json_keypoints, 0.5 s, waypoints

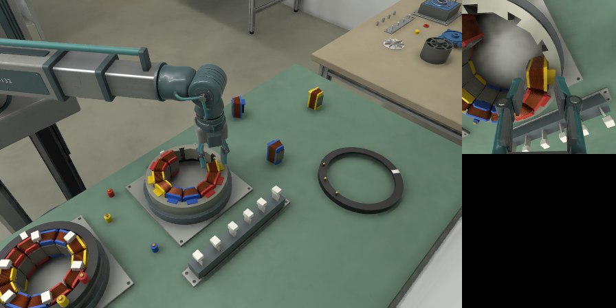R 587 365 103, 0 0 -100, 50 86 0, 41. Base. Camera 1066 -15 767, -51 47 -73, 69 73 -1
{"arm": {"points": [586.6, 364.9, 222.6, 571.4, 338.3, 102.7, 602.0, 390.8, 102.6]}, "base": [0.0, 0.0, 0.000]}

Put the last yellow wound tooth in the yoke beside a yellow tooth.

{"arm": {"points": [583.0, 468.9, 265.1, 561.9, 446.9, 145.1, 604.6, 490.1, 145.1]}, "base": [0.0, 0.5, 0.000]}
